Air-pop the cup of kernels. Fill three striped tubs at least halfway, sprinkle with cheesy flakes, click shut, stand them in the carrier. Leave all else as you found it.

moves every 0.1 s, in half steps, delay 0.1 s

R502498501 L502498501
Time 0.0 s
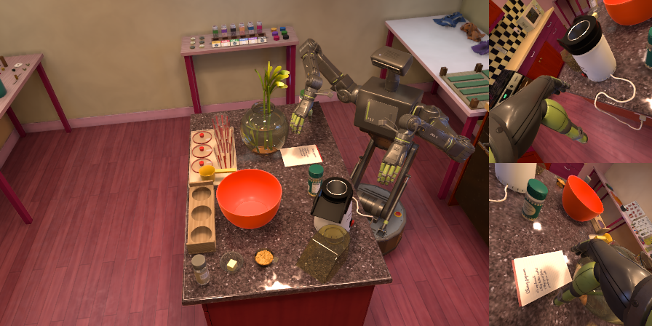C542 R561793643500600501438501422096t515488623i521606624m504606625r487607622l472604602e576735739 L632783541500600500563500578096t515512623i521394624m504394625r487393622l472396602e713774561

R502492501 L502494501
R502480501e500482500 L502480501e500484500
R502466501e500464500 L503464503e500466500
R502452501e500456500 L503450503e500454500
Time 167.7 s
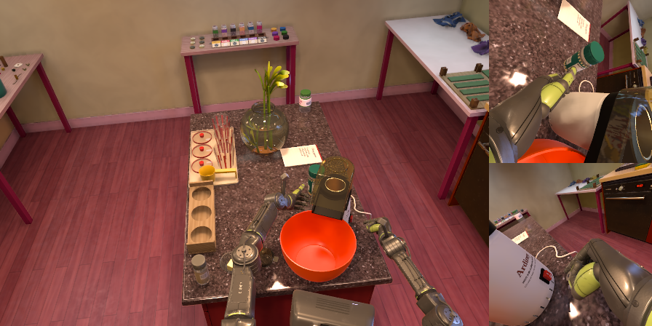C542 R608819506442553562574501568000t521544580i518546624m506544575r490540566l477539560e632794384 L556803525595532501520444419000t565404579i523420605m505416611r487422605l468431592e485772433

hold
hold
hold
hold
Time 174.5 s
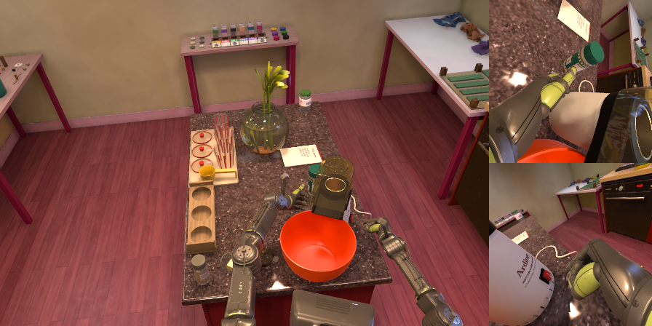C542 R608819506442553562574501568000t521544580i518546624m506544575r490540566l477539560e632794384 L556803525595532501520444419000t565404579i523420605m505416611r487422605l468431592e485772433

hold
hold
hold
hold
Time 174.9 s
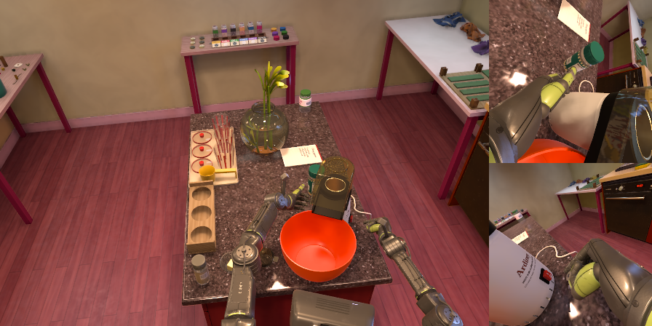C542 R608819506442553562574501568000t521544580i518546624m506544575r490540566l477539560e632794384 L556803525595532501520444419000t565404579i523420605m505416611r487422605l468431592e485772433

hold
hold
hold
hold
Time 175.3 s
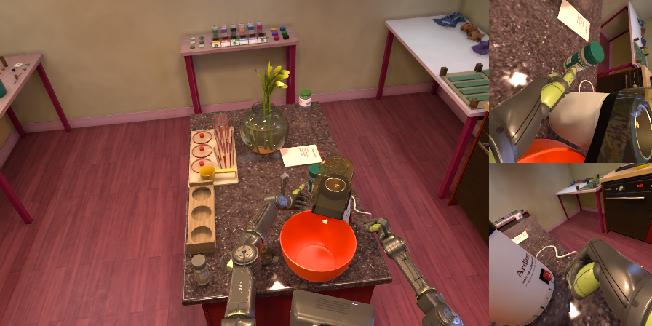C542 R608819506442553562574501568000t521544580i518546624m506544575r490540566l477539560e632794384 L556803525595532501520444419000t565404579i523420605m505416611r487422605l468431592e485772433

hold
hold
hold
hold
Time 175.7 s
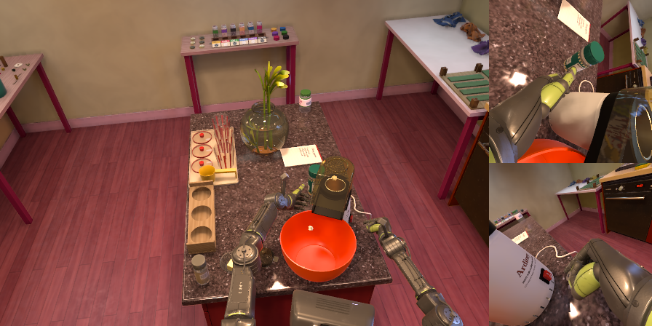C542 R608819506442553562574501568000t521544580i518546624m506544575r490540566l477539560e632794384 L556803525595532501520444419000t565404579i523420605m505416611r487422605l468431592e485772433

hold
hold
hold
hold
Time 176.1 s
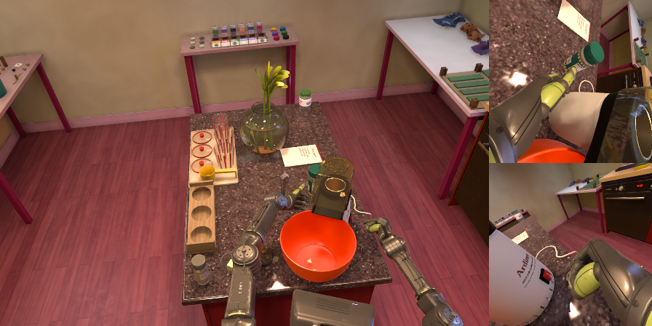C542 R608819506442553562574501568000t521544580i518546624m506544575r490540566l477539560e632794384 L556803525595532501520444419000t565404579i523420605m505416611r487422605l468431592e485772433

hold
hold
hold
hold
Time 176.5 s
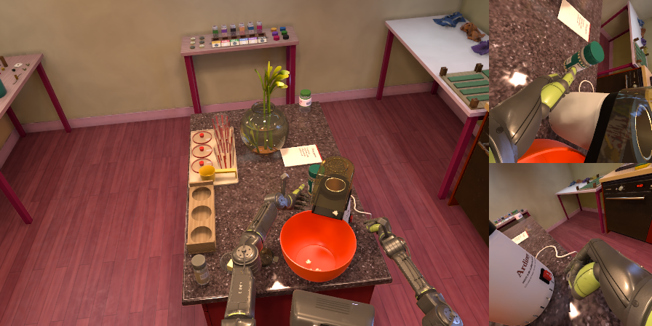C542 R608819506442553562574501568000t521544580i518546624m506544575r490540566l477539560e632794384 L556803525595532501520444419000t565404579i523420605m505416611r487422605l468431592e485772433

hold
hold
hold
hold
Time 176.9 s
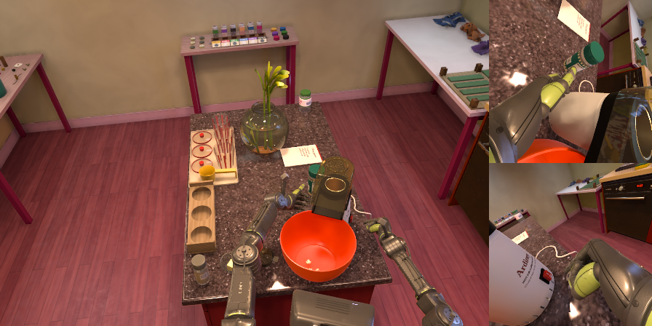C542 R608819506442553562574501568000t521544580i518546624m506544575r490540566l477539560e632794384 L556803525595532501520444419000t565404579i523420605m505416611r487422605l468431592e485772433

hold
hold
hold
hold
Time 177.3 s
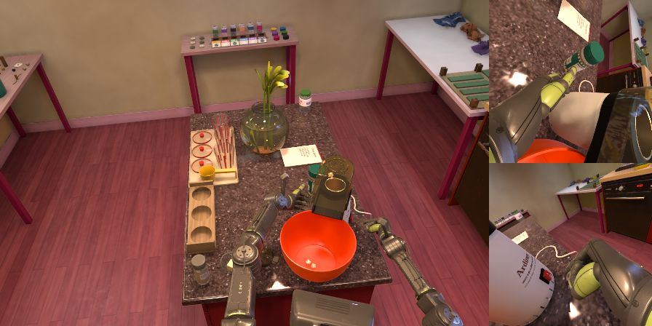C542 R608819506442553562574501568000t521544580i518546624m506544575r490540566l477539560e632794384 L556803525595532501520444419000t565404579i523420605m505416611r487422605l468431592e485772433

hold
hold
hold
hold
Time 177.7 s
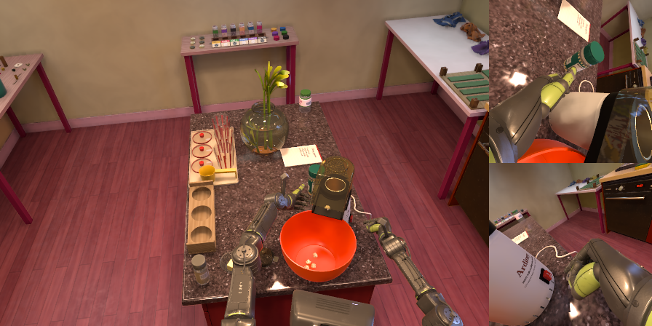C542 R608819506442553562574501568000t521544580i518546624m506544575r490540566l477539560e632794384 L556803525595532501520444419000t565404579i523420605m505416611r487422605l468431592e485772433

hold
hold
hold
hold
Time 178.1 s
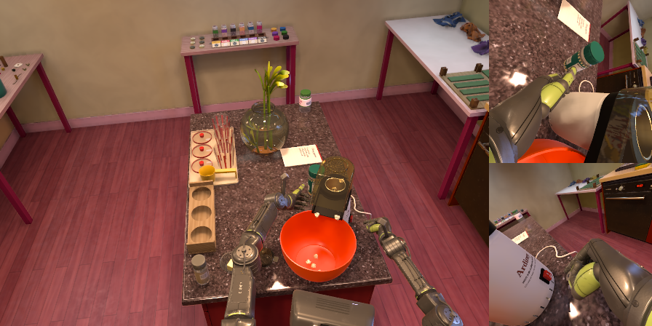C542 R608819506442553562574501568000t521544580i518546624m506544575r490540566l477539560e632794384 L556803525595532501520444419000t565404579i523420605m505416611r487422605l468431592e485772433

hold
hold
hold
hold
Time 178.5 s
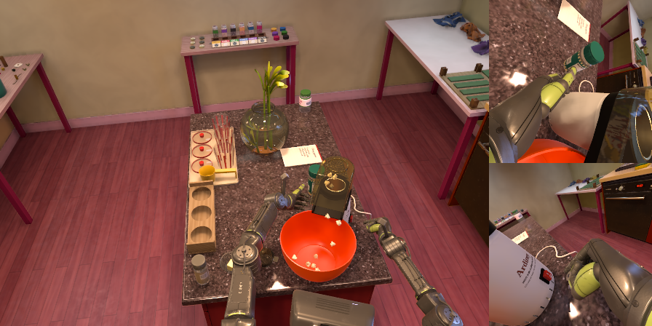C542 R608819506442553562574501568000t521544580i518546624m506544575r490540566l477539560e632794384 L556803525595532501520444419000t565404579i523420605m505416611r487422605l468431592e485772433

hold
hold
hold
hold
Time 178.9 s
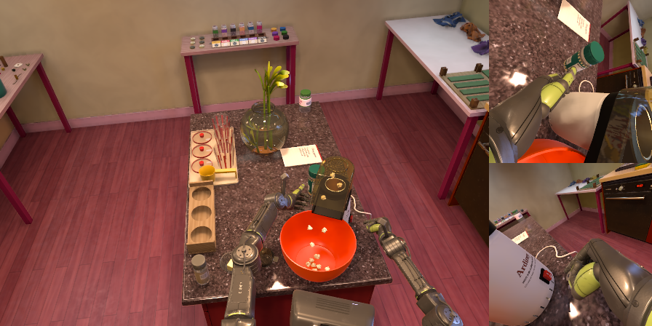C542 R608819506442553562574501568000t521544580i518546624m506544575r490540566l477539560e632794384 L556803525595532501520444419000t565404579i523420605m505416611r487422605l468431592e485772433

hold
hold
hold
hold
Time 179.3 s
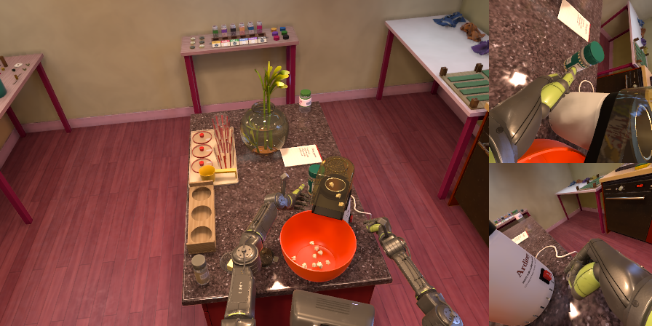C542 R608819506442553562574501568000t521544580i518546624m506544575r490540566l477539560e632794384 L556803525595532501520444419000t565404579i523420605m505416611r487422605l468431592e485772433

hold
hold
hold
hold
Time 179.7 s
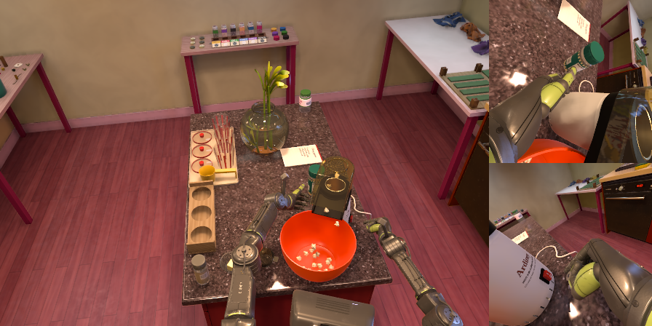C542 R608819506442553562574501568000t521544580i518546624m506544575r490540566l477539560e632794384 L556803525595532501519444419000t565404579i523420605m505416611r487422605l468431592e485772433

hold
hold
hold
hold
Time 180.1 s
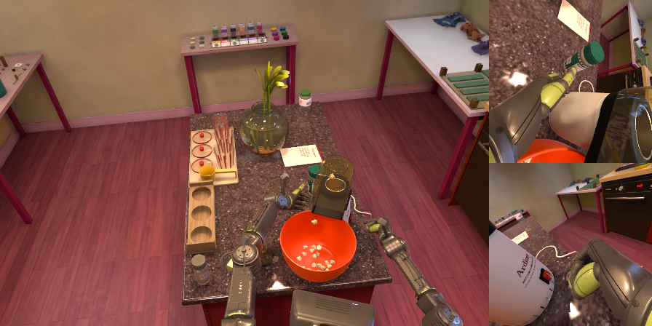C542 R608819506442553562574501568000t521544580i518546624m506544575r490540566l477539560e632794384 L556803525595532501520444419000t565404579i523420605m505416611r487422605l468431592e485772433

hold
hold
hold
hold
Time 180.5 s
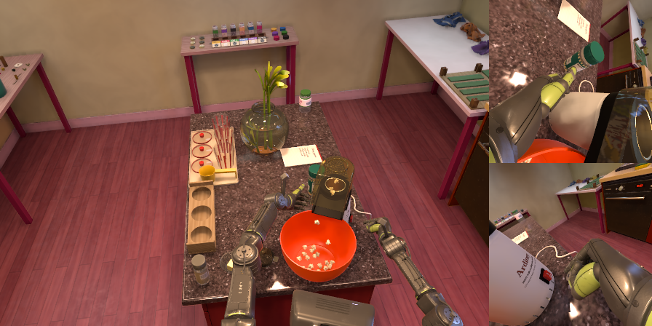C542 R608819506442553562574501568000t521544580i518546624m506544575r490540566l477539560e632794384 L556803525595532501520444419000t565404579i523420605m505416611r487422605l468431592e485772433

hold
hold
hold
hold
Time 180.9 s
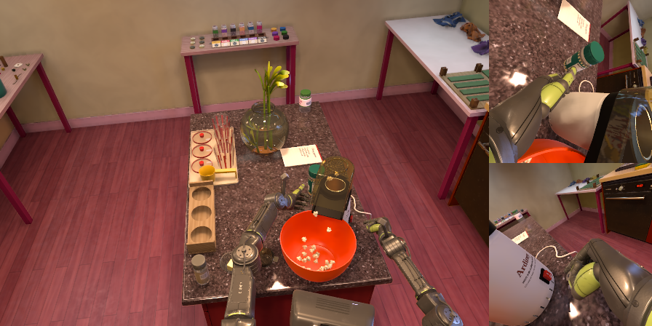C542 R608819506442553562574501568000t521544580i518546624m506544575r490540566l477539560e632794384 L556803525595532501520444419000t565404579i523420605m505416611r487422605l468431592e485772433

hold
hold
hold
hold
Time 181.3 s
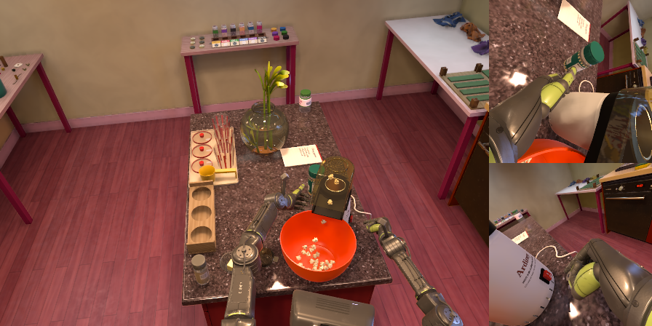C542 R608819506442553562574501568000t521544580i518546624m506544575r490540566l477539560e632794384 L556803525595532501520444419000t565404579i523420605m505416611r487422605l468431592e485772433

hold
hold
hold
hold
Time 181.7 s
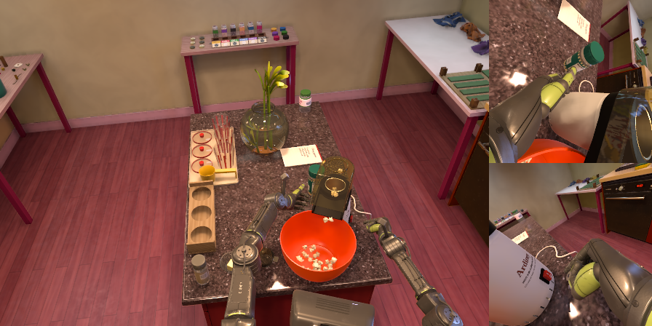C542 R608819506442553562574501568000t521544580i518546624m506544575r490540566l477539560e632794384 L556803525595532501520444419000t565404579i523420605m505416611r487422605l468431592e485772433

hold
hold
hold
hold
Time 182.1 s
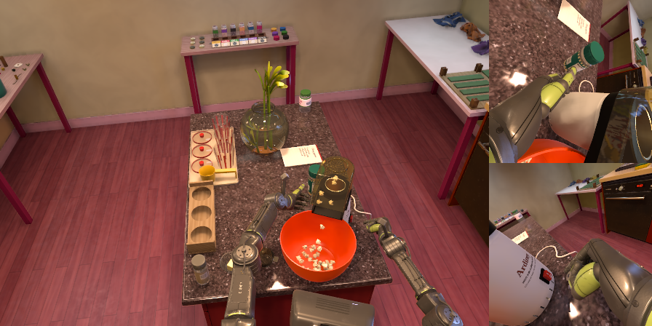C542 R608819506442553562574501568000t521544580i518546624m506544575r490540566l477539560e632794384 L556803525595532501519444419000t565404579i523420605m505416611r487422605l468431592e485772433

hold
hold
hold
hold
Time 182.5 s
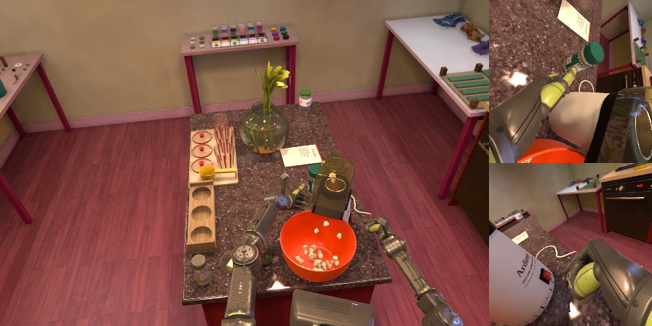C542 R608819506442553562574501568000t521544580i518546624m506544575r490540566l477539560e632794384 L556803525595532501520444419000t565404579i523420605m505416611r487422605l468431592e485772433

hold
hold
hold
hold
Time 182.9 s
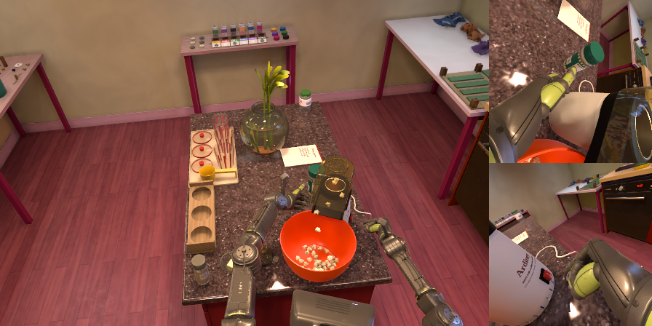C542 R608819506442553562574501568000t521544580i518546624m506544575r490540566l477539560e632794384 L556803525595532501520444419000t565404579i523420605m505416611r487422605l468431592e485772433

hold
hold
hold
hold
